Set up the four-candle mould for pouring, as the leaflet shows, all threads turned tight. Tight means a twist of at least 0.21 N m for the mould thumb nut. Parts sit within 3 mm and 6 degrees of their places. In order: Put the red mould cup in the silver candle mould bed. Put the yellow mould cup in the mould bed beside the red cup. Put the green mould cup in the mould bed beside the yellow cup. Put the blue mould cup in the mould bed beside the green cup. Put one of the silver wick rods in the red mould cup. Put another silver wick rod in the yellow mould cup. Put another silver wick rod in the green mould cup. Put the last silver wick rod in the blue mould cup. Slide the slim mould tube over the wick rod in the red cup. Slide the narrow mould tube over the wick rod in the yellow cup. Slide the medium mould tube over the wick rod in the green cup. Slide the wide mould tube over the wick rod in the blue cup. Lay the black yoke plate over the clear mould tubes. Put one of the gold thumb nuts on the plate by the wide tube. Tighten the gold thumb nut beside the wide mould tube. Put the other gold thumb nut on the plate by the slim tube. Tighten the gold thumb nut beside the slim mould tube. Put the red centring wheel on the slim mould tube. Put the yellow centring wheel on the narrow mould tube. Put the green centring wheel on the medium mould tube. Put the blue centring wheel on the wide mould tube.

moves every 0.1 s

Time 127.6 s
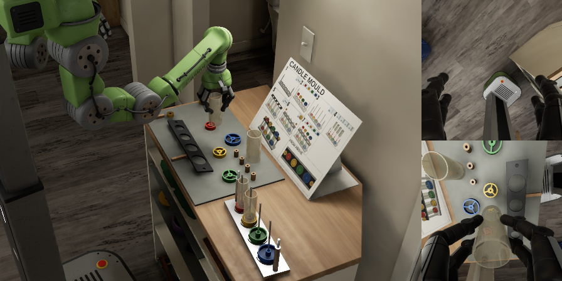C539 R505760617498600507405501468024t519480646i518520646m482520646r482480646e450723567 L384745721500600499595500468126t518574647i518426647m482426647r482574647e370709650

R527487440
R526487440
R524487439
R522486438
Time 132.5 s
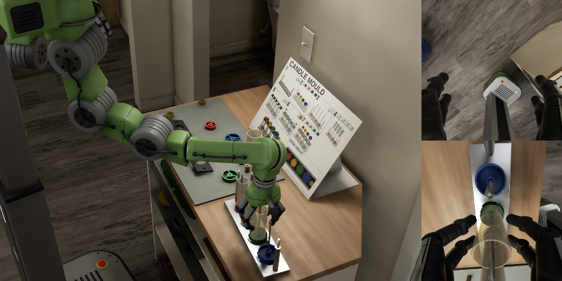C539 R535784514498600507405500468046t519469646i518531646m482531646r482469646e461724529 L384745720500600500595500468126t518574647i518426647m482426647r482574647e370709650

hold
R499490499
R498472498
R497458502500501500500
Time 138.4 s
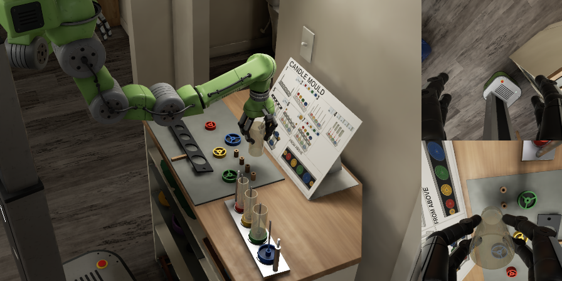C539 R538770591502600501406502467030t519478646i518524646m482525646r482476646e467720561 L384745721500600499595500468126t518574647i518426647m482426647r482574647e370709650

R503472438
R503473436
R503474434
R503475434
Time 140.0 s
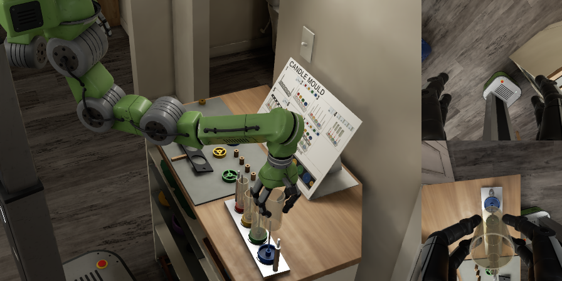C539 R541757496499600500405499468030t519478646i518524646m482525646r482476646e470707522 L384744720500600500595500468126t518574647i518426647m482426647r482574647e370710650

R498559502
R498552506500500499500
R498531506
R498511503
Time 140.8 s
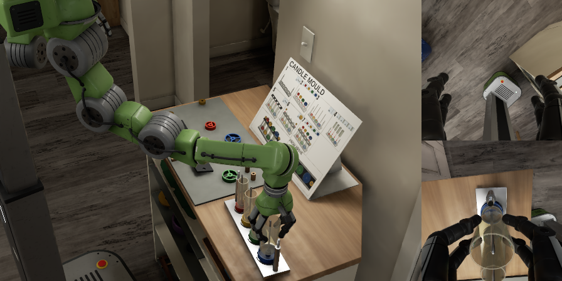C539 R541777497500600500405500468030t519478646i518524646m482525646r482476646e468717523 L384744720500600500595500468126t518574647i518426647m482426647r482574647e370710650

R499499501
R498499502
hold
hold
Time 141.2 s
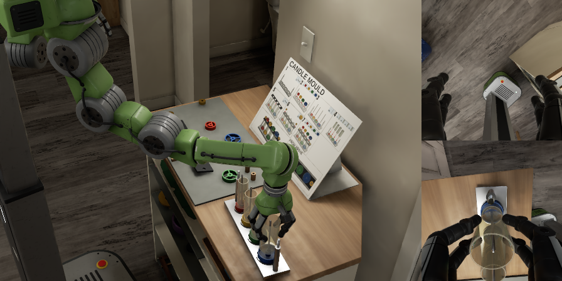C539 R540777497500600500405500468030t519478646i518524646m482525646r482476646e468717523 L384745720500600500595500468126t518574647i518426647m482426647r482574647e370710650

hold
R499507499e501509500
R499514498500500499500e500512500
R499516499e499509500
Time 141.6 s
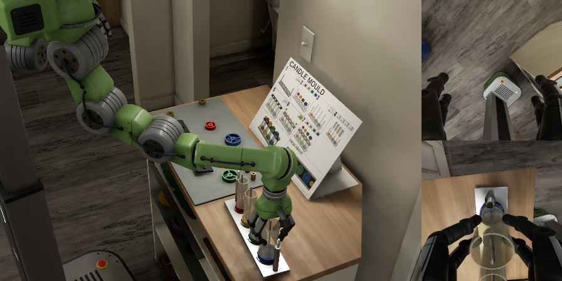C539 R541781497500600500405500468030t519478646i518524646m482525646r482476646e468720523 L384745720500600500595500468126t518574647i518426647m482426647r482574647e370710650

R500512500
R499508500
hold
hold
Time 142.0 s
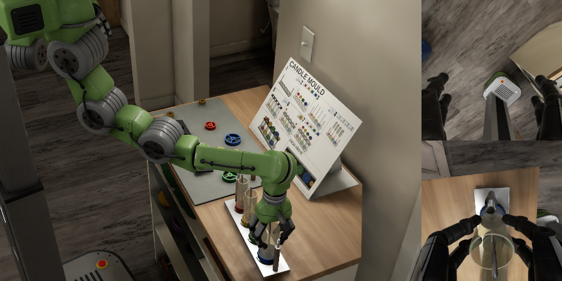C539 R541784497500600500405501468030t519478646i518524646m482525646r482476646e468721523 L384745720500600500595500468126t518574647i518426647m482426647r482574647e370710650

hold
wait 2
Rt500506499i500490498m500489498r500511498
Rt500495503i500505503m500503503r500496503
Rt500471505i500522504m500526504r500473504
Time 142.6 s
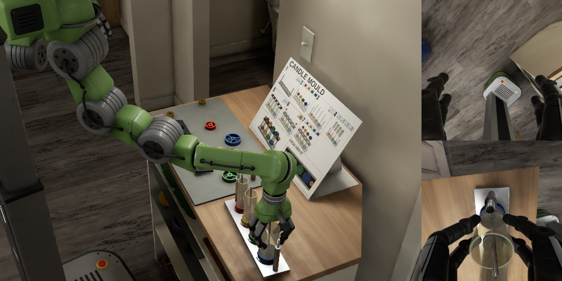C539 R541784497501600500405501468037t519474649i518526648m482527649r482473649e468721523 L384745720500600500595500468126t518574647i518426647m482426647r482574647e370710650

Rt500458502i500541502m500538502r500462502
Rt500460497i500543497m500540497r500460497
Rt500477495m500527495r500473495
Rt500490497
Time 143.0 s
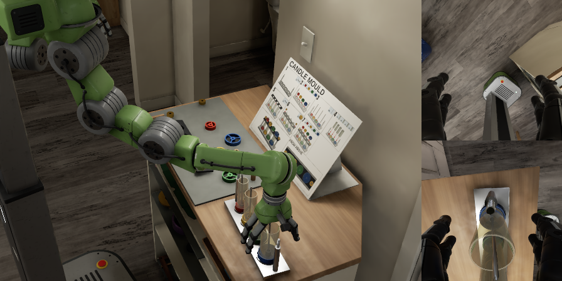C539 R541784497500600500405501468126t519428647i518571647m482571647r482429647e468721523 L384744720500600500595500468126t518574647i518426647m482426647r482574647e370710650

hold
Rt500498500
Ri500501500
hold
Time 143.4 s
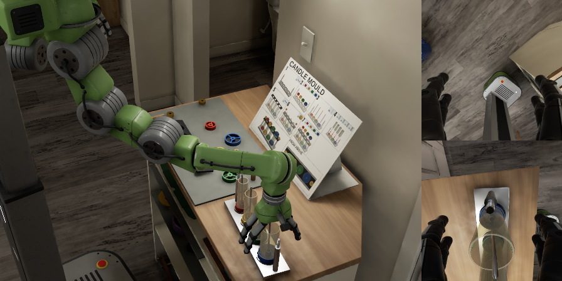C539 R541784497501600500405501468126t519425647i518574646m482574646r482426646e468721523 L384745720500600500595500468126t518574647i518426647m482426647r482574647e370710650

R499491500t500507499i500494500m500494500r500506500
R499476499t500513499i500488500m500488500r500512500
R499464499499500501500t500511499i500488500m500488500r500512500
R498459501t500509500i500489500m500489500r500511500
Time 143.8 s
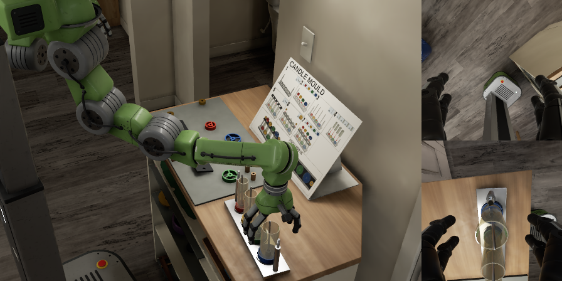C539 R541774497500600500405500468107t519438646i518561647m482561647r482439647e468718523 L384744720500600500595500468126t518574647i518426647m482426647r482574647e370710650

R494463514499499502500t500506500i500489500m500488500r500512500
R487469532t500505500i500489500m500488500r500512500
R480478550500499503500t500505500i500489500m500489500r500512500
R474485563500500504500t500507500i500489496m500488495r500512495
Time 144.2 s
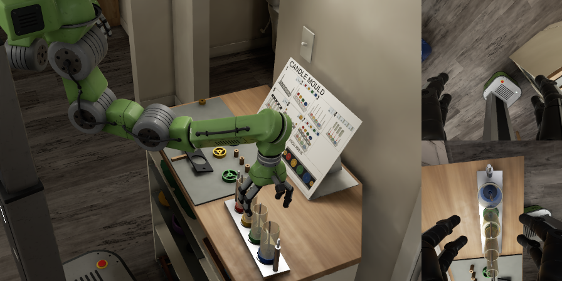C539 R535762512498600499406498467086t519446647i518548647m482547647r482453646e464715529 L384744720500600500595500468126t518574647i518426647m482426647r482574647e370710650

R472492568499499504500t500508500i500488492m500488491r500511491
R472498568499499504500t500509500i500494495m500495495r500505494
R472504565500499504500t500509496i500496494m500497495r500503495
R472508563500499504500t500509492r500501498
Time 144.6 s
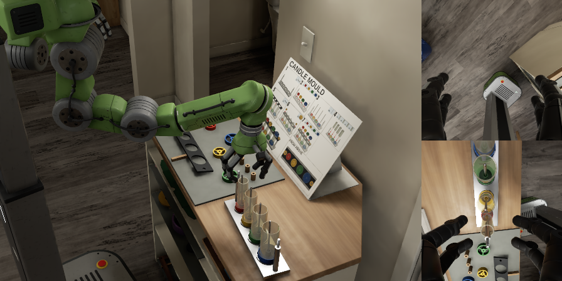C539 R523762540494600497406493466063t519458644i518537639m482537639r482463638e453717540 L384745721500600500595500468126t518574647i518426647m482426647r482574647e370710650

R472510560500499505500t500504497i500496497m500496497r500504498
R472512558500499505500t500502504i500493498m500493498r500507498
R471514556500500504500t500501498i500501500m500501500r500499500
R470515556500500504500t500502497i500500501m500500501r500499500
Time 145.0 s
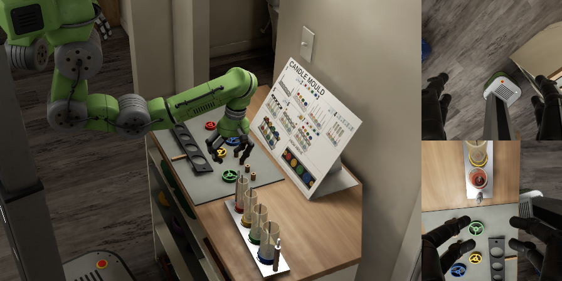C539 R512767564489599495407488465056t519462642i518534637m482534637r482466637e446720547 L384745720500600500595500468126t518574647i518426647m482426647r482574647e370710650

R470515555500499504500t500501495i500504501m500504501r500496501
R471515555499499504500t500501496
R472515555500499503500t500500498
R472515555500499503500t500500499r500499500
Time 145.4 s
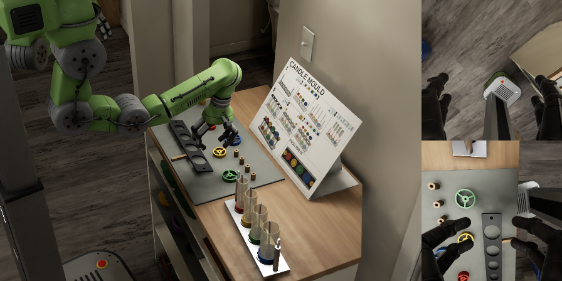C539 R500773587484599493408483464058t519463638i518537637m482536637r482463637e443724553 L384745721500600500595500468126t518574647i518426647m482426647r482574647e370710650

R473517554500500503500
R474519554500500503500
R475521552500499503500
R476523549501499503500
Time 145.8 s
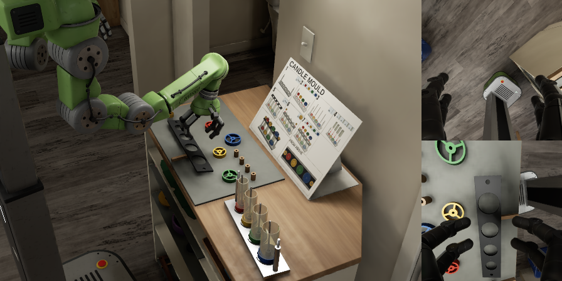C539 R489782610480598491410478463058t519463637i518537637m482537637r482463637e444728563 L384745721500600500595500468126t518574647i518426647m482426647r482574647e370710650

R479524544501500503500
R483523537501500502500
R488517525501500501500
R494508511
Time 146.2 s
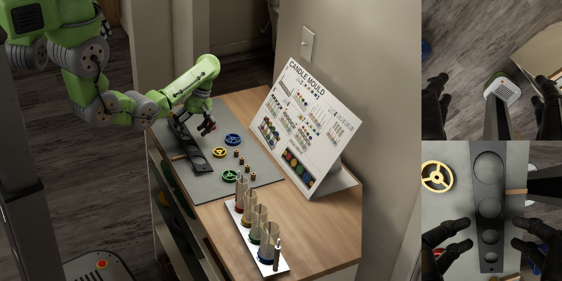C539 R483790623477597490410475463058t519463637i518537637m482537637r482463637e446732571 L384745721500600500595500468126t518574647i518426647m482426647r482574647e370710650

R498502502
R499500498501500500500
hold
R500506498
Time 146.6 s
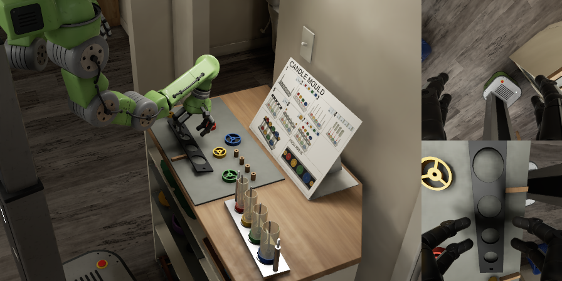C539 R483791624477597491410475463058t519463637i518537637m482537637r482463637e446732571 L384745720500600500595500468126t518574647i518426647m482426647r482574647e370710650

R499518497500500501500
R497523496
R496520496
R496515497500500500500
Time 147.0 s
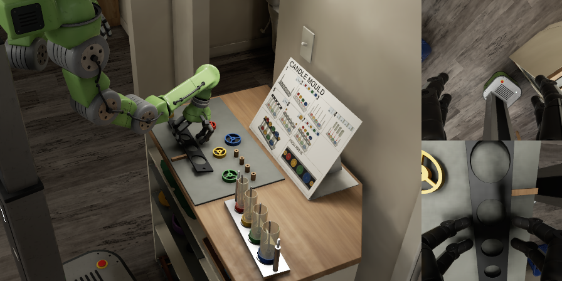C539 R482800623476597490411474463058t519463637i518537637m482537637r482463637e446735571 L384745721500600500595500468126t518574647i518426647m482426647r482574647e370710650

R497510497
R498506498
hold
hold
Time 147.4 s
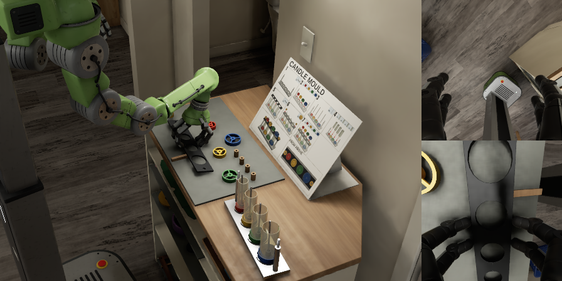C539 R481801622477597490410475463057t519464637i518537637m482537637r482463637e445736570 L384745721500600500595500468126t518574647i518426647m482426647r482574647e370710650

hold
Rt500504495i500495493m500495493r500505493
R498502498t500511494i500489493m500489493r500511493
Rt500508496i500494497m500499499r500499500
R499500498t500499503i500498502m500498502r500502502
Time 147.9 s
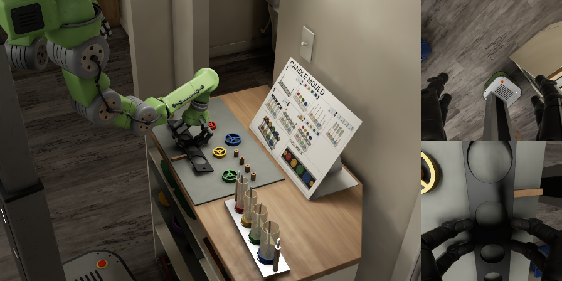C539 R481802622476597490411475463050t519468633i518534633m482534633r482467633e445736570 L384745721500600500595500468126t518574647i518426647m482426647r482574647e370710650

Rt500501503i500494501m500493501r500506501
Rt500503502i500492500r500508499
Rt500505498i500491496m500491496r500509496
Rt500506497i500490495m500490495r500510495
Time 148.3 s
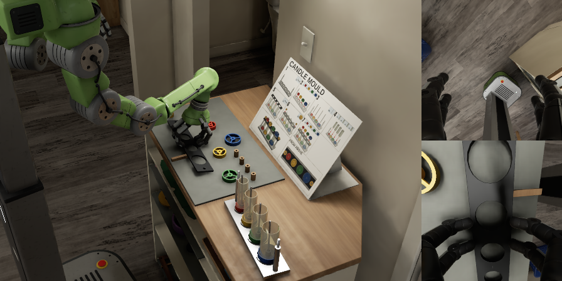C539 R481801622477597490411475463050t519467635i518533635m482533635r482467634e445736570 L384745721500600500595500468126t518574647i518426647m482426647r482574647e370710650

hold
R499502498
R499502498
R498503498
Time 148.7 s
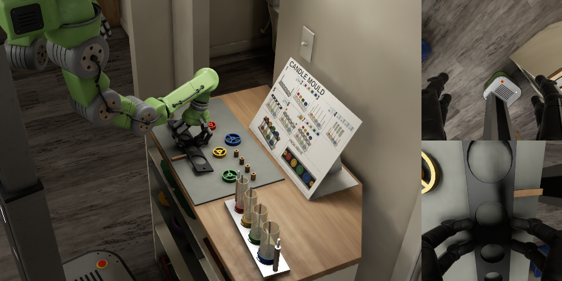C539 R481802622476597490411475463051t519467634i518533633m482534633r482467633e445736570 L384745721500600500595500468126t518574647i518426647m482426647r482574647e370710650

hold
R498504498
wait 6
R499501498
R499498498
R499497498
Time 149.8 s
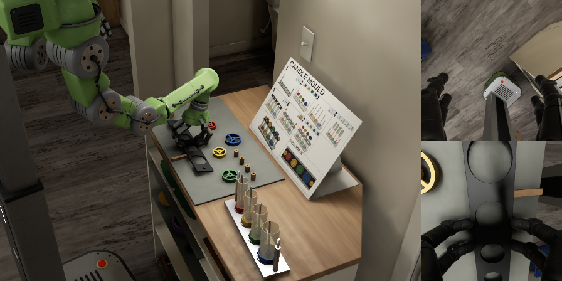C539 R481802622476597490411474463051t519467634i518534633m482534633r482467633e445736570 L384745721500600500595500468126t518574647i518426647m482426647r482574647e370710650

R500496499
R500495499
R500494498
R500491498
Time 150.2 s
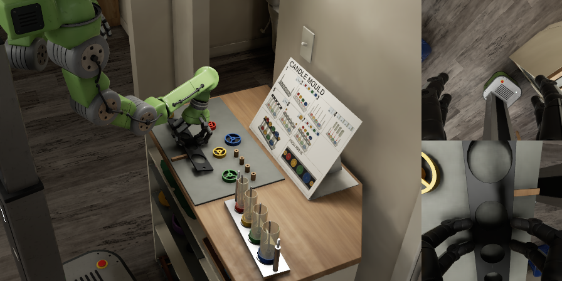C539 R481800622476597490411474463051t519467634i518533633m482533633r482467633e445736570 L384745721500600500595500468126t518574647i518426647m482426647r482574647e370710650

R500488499
R500491499
hold
hold
hold
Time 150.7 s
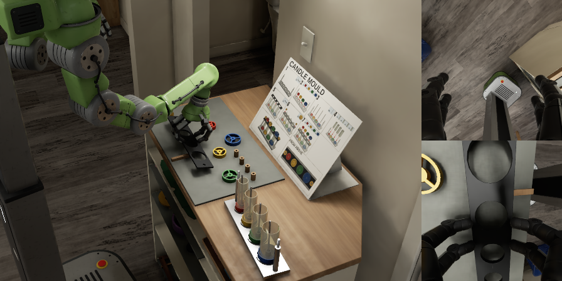C539 R481797622476597490411474463051t519467634i518533633m482533633r482467633e445735570 L384745721500600500595500468126t518574647i518426647m482426647r482574647e370710650

hold
R500499498
R500498497
hold
hold
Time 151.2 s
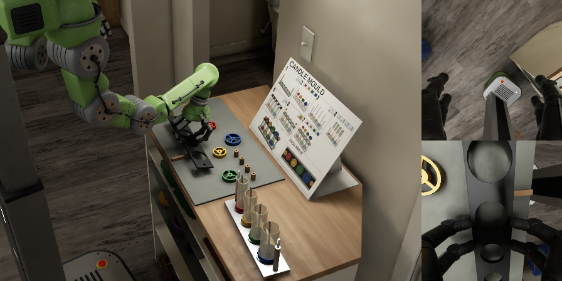C539 R481797622476597490411474463051t519467634i518533633m482533633r482467633e445735570 L384745721500600500595500468126t518574647i518426647m482426647r482574647e370710650

hold
R510490491500499499500
R520479483501499498500
R528472477501498497500
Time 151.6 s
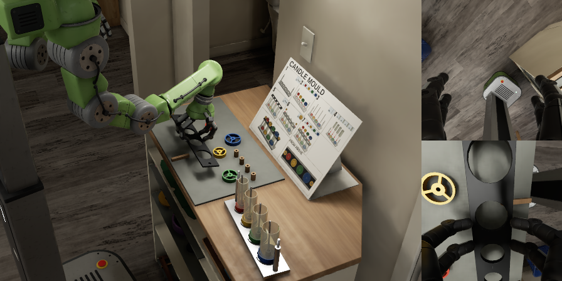C539 R487792618478597491411476462051t519467634i518533633m482533633r482467633e446734569 L384745721500600499595500468126t518574647i518426647m482426647r482574647e370710650

R532469473501498497500
R535467469500497497500
R536466467500497497500
R536466464500497497500
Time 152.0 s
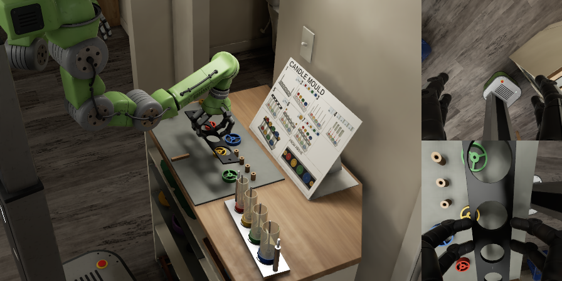C539 R502778605483598492411481458051t519467634i518533633m482533633r482467633e450727565 L384745721500600500595500468126t518574647i518426647m482426647r482574647e370710650

R535467461500498497500
R533469456500499497500
R530472451501500497500
R526476446501501497500t500507498i500490498m500490498r500510498
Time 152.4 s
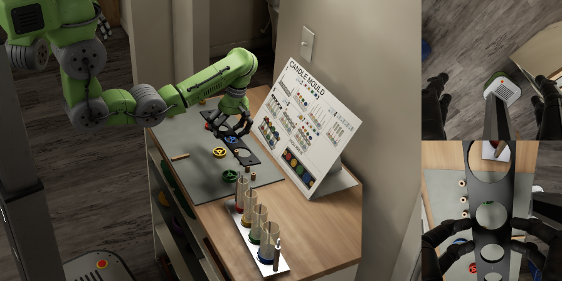C539 R515766586487599493411486457051t519467634i518533633m482533633r482467633e455719559 L384745721500600500595500468126t518574647i518426647m482426647r482574647e370710650

R523479442501502497500
R520482440501502497500
R518484438500503497500
R516486437500503497500
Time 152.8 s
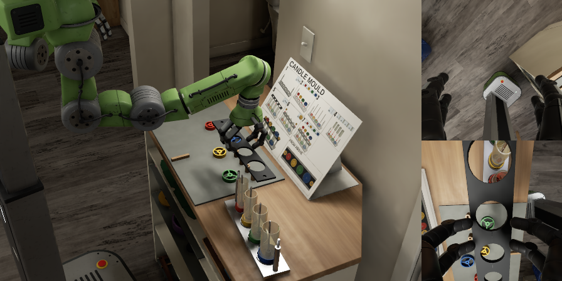C539 R524759561491600496409490460051t519467634i518533634m482533634r482467633e456715550 L384745720500600500595500468126t518574647i518426647m482426647r482574647e370710650

R514487437501503497500
R512489439501503497500
R511492440501503497500
R509496444501502497500
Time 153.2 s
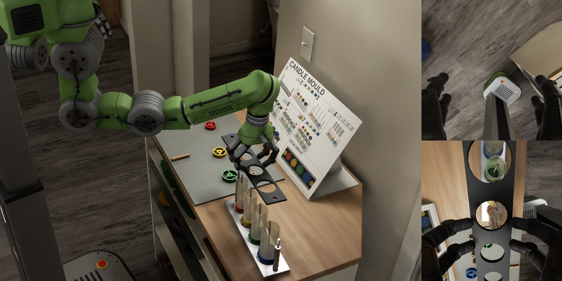C539 R529755536495600499407495464050t519467634i518533634m482533634r482467633e458713540 L384745720500600500595500468126t518574647i518426647m482426647r482574647e370710650

R507501449501502497500
R506510458500502497500
R505520467500502497500
R503531483500502497500
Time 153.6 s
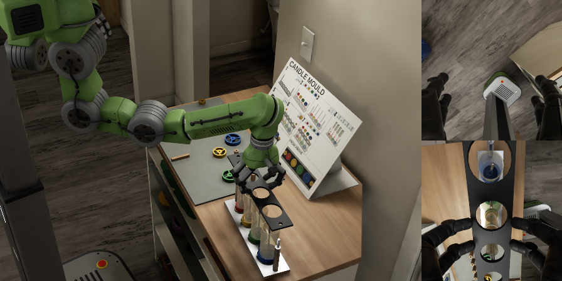C539 R532761520499600500406499466050t519467634i518533634m482533634r482467633e460716533 L384744720500600500595500468126t518574647i518426647m482426647r482574647e370710650

R500537495
R499526501500501498500
R499509501
hold
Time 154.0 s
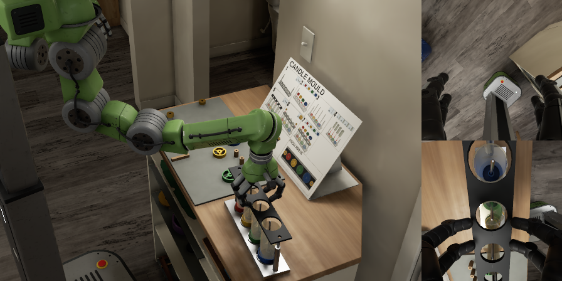C539 R533770520500600500405501467050t519467634i518533634m482533634r482467633e458722533 L384745720500600500595500468126t518574647i518426647m482426647r482574647e370710650

hold
hold
hold
R499499501
hold
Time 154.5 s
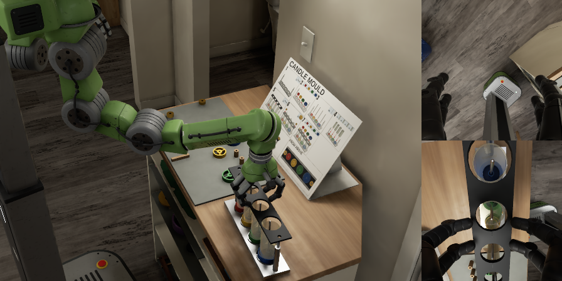C539 R533770520501600500405501467050t519467634i518533634m482533634r482467633e458722533 L384745720500600500595500468126t518574647i518426647m482426647r482574647e370710650

R498499501
hold
hold
hold
R499503499500500501500
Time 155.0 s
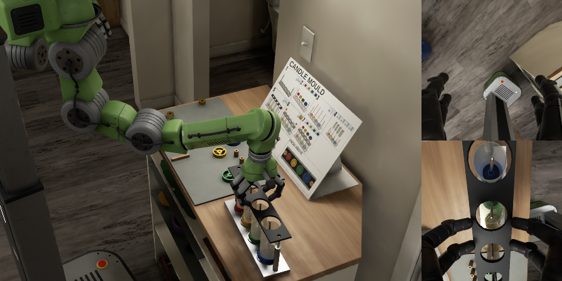C539 R532770520501600500405501467050t519467634i518533634m482533634r482467633e458723533 L384745720500600500595500468126t518574647i518426647m482426647r482574647e370710650

R500507499499500502500
R500508499
R500508500
R499510500
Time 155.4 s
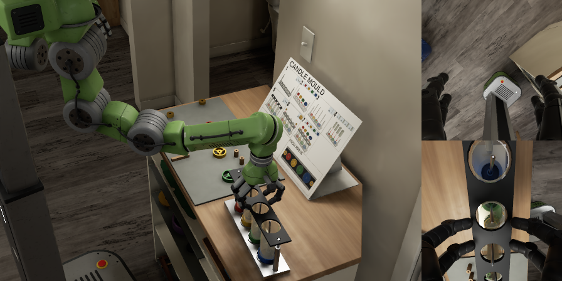C539 R533773520499600499405499467050t519467634i518533634m482533634r482467633e458723533 L384745720500600500595500468126t518574647i518426647m482426647r482574647e370710650

R498510500
R498511499
R499511500
R499508500
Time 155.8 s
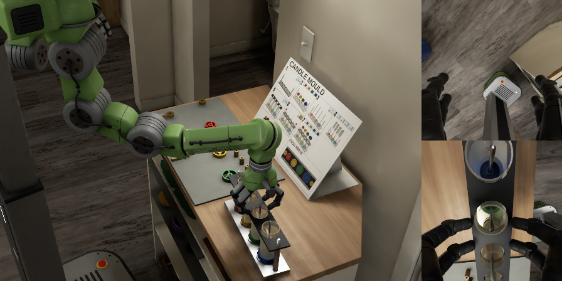C539 R532779520499600499405499467050t519467634i518533634m482533634r482467633e458726534 L384745720500600500595500468126t518574647i518426647m482426647r482574647e370710650

hold
hold
Rt500506499i500490498m500490498r500509498
Rt500503501i500496503m500496503r500504503
Rt500489510i500512512m500511512r500488512
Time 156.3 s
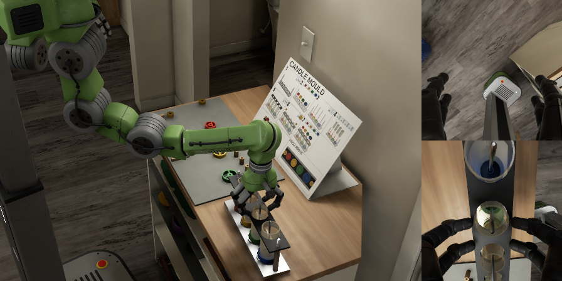C539 R533779520499600500405499467050t519467635i518533635m482533635r482467634e458726534 L384745720500600500595500468126t518574647i518426647m482426647r482574647e370710650

Rt500472513i500530513m500530513r500469514
Rt500463509i500538508m500538508r500461508
Rt500473502r500474501
R500499499t500486499i500512499m500513499r500488499
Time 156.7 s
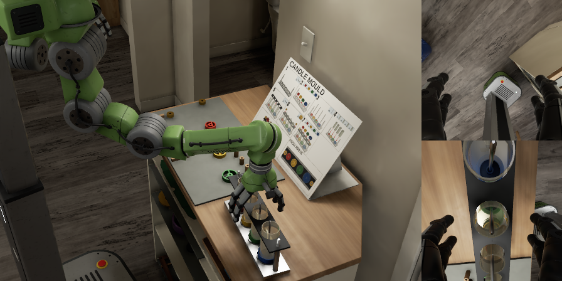C539 R533779520499600499405499467124t519431648i518570647m482570647r482430647e458726534 L384745720500600500595500468126t518574647i518426647m482426647r482574647e370710650

hold
hold
R493490513500503500500t500505500i500497500m500497500r500503500
R488480528500507500500t500511500i500491500m500491500r500509500
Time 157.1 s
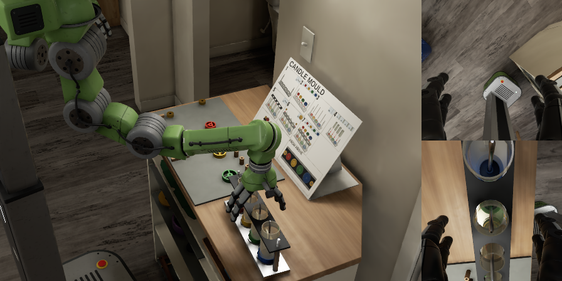C539 R532778522499600500405499469126t519427647i518573647m482573647r482427647e457726534 L384744720500600500595500468126t518574647i518426647m482426647r482574647e370710650

R485475540500511499500t500512500i500489500m500488500r500511500
R483474548500513499500t500509500i500489500m500489500r500511500
R483476554500514500500t500506500i500489500m500489500r500511500
R484479557500516501500t500505500i500489500m500489500r500510500
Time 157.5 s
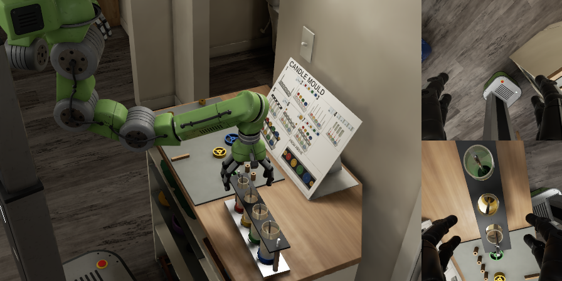C539 R526768541501600499401500486101t519441647i518558647m482559647r482442647e451725541 L384745720500600500595500468126t518574647i518426647m482426647r482574647e370710650

R484485557501518501500t500505500i500489500m500489500r500510500e494495517
R483490557501519500500t500506500i500489500m500489500r500511500
R481497556501520500500t500507500i500489500m500489500r500511500
R479502554501520501500t500508500i500489500m500489500r500511500
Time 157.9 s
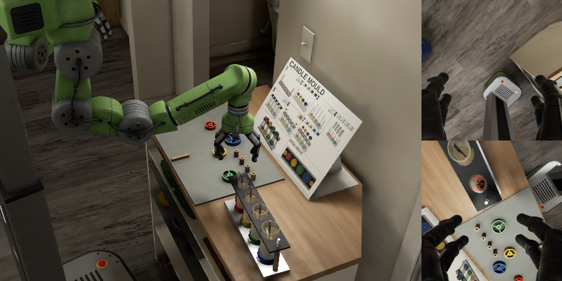C539 R519764565501600499401501513080t519448647i518545647m482545647r482455647e447725548 L384745720500600500595500468126t518574647i518426647m482426647r482574647e370710650

R476505553501521501500t500508500i500489500m500489500r500511500
R475507553501521500500t500509500i500488500m500488500r500512500
R474510552501521500500t500509500i500488500m500488500r500512500
R473512552501521500500t500509499i500494499m500494499r500506499
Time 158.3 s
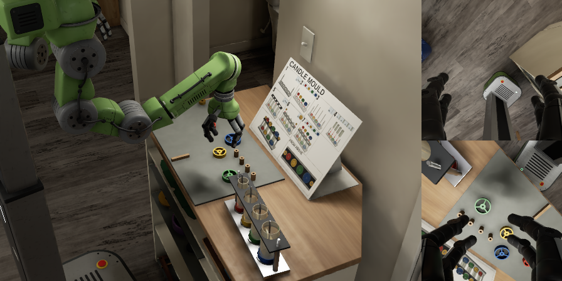C539 R509767587500600499409501542055t519460647i518531647m482531647r482469647e444730554 L384745721500600500595500468126t518574647i518426647m482426647r482574647e370710650

R472513552501521501500t500512499i500495499m500495499r500505499
R472513552501521501500t500505500i500498500m500498500r500502500
R472513552501520500500t500502500i500492499m500492499r500508499
R472514552501520500500t500502500i500499500m500499500r500501500
